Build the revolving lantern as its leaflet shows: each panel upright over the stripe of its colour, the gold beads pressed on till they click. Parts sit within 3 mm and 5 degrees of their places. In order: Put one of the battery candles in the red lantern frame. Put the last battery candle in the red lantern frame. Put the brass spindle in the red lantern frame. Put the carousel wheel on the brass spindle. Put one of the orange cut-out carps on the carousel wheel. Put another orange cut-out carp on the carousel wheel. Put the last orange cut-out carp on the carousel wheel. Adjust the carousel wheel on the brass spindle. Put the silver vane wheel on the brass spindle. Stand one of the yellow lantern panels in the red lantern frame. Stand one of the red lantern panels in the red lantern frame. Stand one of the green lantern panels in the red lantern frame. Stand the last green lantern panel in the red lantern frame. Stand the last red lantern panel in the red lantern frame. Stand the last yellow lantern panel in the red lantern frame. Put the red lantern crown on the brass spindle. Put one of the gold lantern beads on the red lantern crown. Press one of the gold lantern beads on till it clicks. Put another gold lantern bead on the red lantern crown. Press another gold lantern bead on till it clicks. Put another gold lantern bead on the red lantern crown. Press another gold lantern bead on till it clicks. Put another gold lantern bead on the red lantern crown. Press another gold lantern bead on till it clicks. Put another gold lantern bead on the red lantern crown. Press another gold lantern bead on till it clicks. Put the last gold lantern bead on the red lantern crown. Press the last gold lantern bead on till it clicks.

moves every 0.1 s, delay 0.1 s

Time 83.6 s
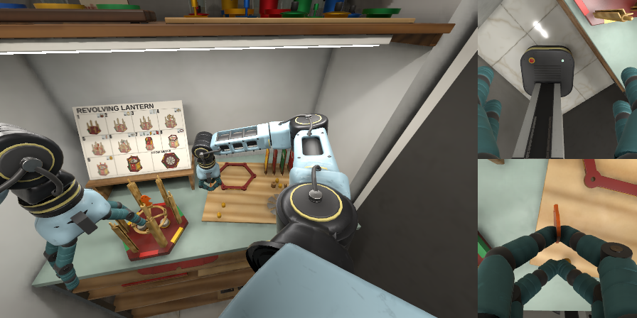C539 R471633374497599515598499521000t519495630i519507631m481504630r481495630e546560353 L436587294500600500550500587112t519566631i519434631m481434631r481566631e413544222 E440539

R499499498
hold
Ri500462469
B499500501
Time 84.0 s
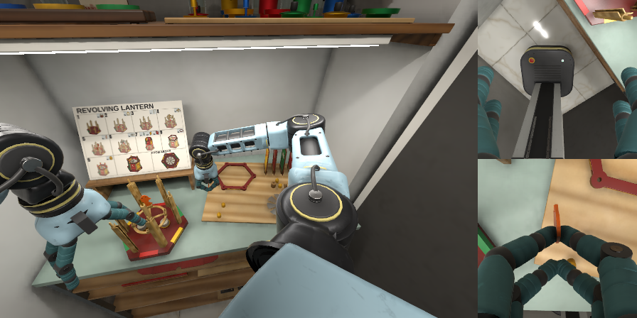C539 R470633374497599516598500521000t519495630i519507631m481504630r481495630e546560353 L436587294500600500550500587112t519566631i519434631m481434631r481566631e412545222 E440539

B491502510
B476506526
B461509542
B454510550
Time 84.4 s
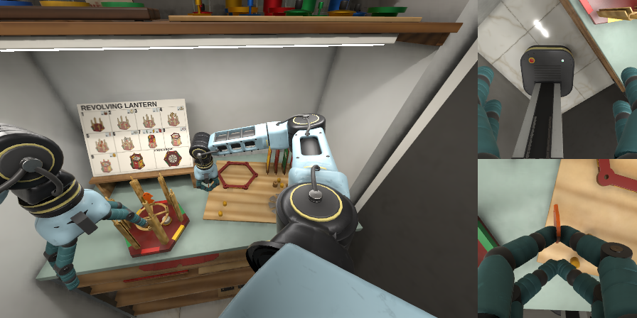C539 R471633372497599515598500521000t519494630i519507631m481504630r481495630e548560349 L436588293500600499550501587112t519566631i519434631m481434631r481566631e416544215 E440539

B455509548
B466507537
B482504520
hold
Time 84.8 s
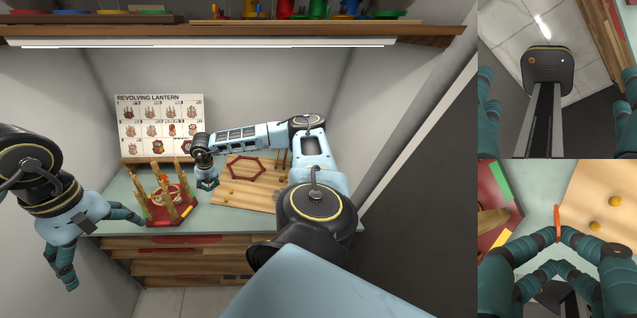C538 R469632375496598517598500521000t519494630i519507631m481504630r481495630e543560356 L435587295500600500550500587112t519566631i519434631m481434631r481566631e411545225 E440539

hold
hold
R501497496500500500500
hold
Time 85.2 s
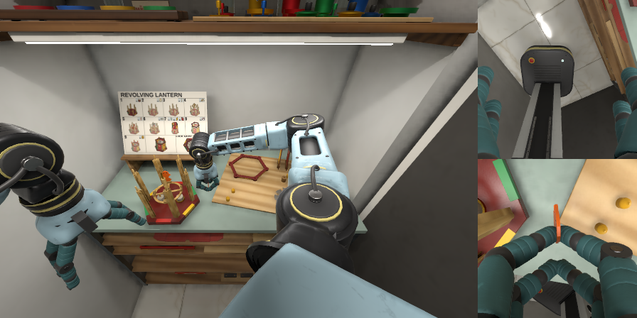C539 R470633373497599516598500521000t519494630i519507631m481504630r481495630e547560351 L436588294500600499550500587112t519566631i519434631m481434631r481566631e413544221 E440539

hold
hold
Rt500524485
hold
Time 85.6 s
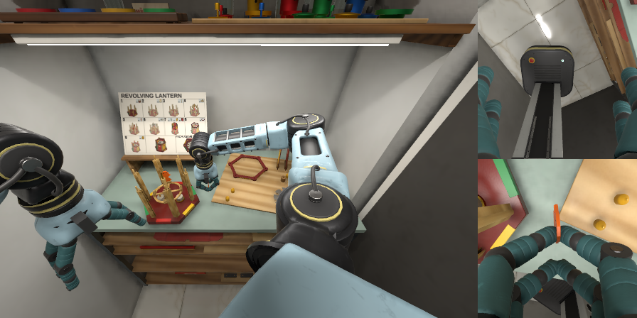C539 R470633374497599516598500521000t519494630i519507631m481504630r481495630e545560353 L435587294500600500550500587112t519566631i519434631m481434631r481566631e412545222 E440539

R501499498
hold
hold
hold
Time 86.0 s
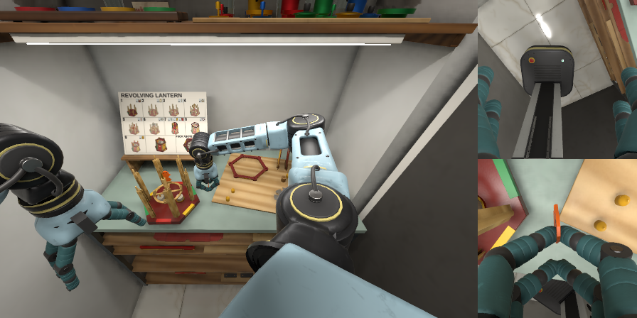C539 R470633374497599516598500521000t519494630i519507631m481504630r481495630e546560353 L436587294500600500550500587112t519566631i519434631m481434631r481566631e412545222 E440539

R497490499
R493480498
R487464496
R483453495500499499500
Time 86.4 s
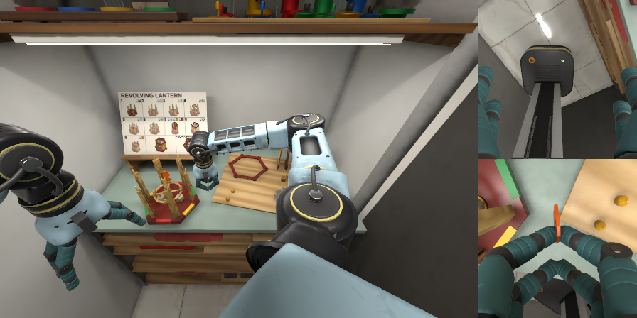C539 R469629373497599516598500521000t519494630i519507631m481504630r481495630e545560353 L436587294500600500550500587112t519566631i519434631m481434631r481566631e413545222 E440539

R479442495
R476436495
R475433495
R474433495500499499500
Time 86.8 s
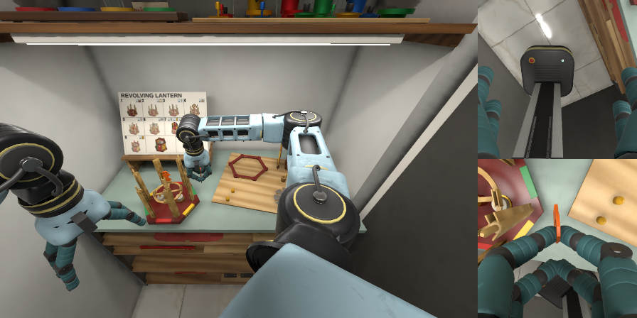C539 R462612372497599516598499522000t519494630i519507631m481504630r481495630e539557354 L436587294500600500550500587112t519566631i519434631m481434631r481566631e413545222 E440539

R470438494
R463447493501499498500e454483502
R452468491501499498500
R441488490501499498500
